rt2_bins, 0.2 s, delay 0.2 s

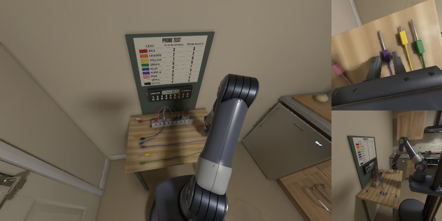R 405 -257 887, -1 -31 -95, -100 2 0, 28. Base. Head -8 45. Camera 22 141 1609, 70 -10 -71, -14 -99 0

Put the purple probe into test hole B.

0 127 128 127 128 127 128 255 128 128 128 128 128
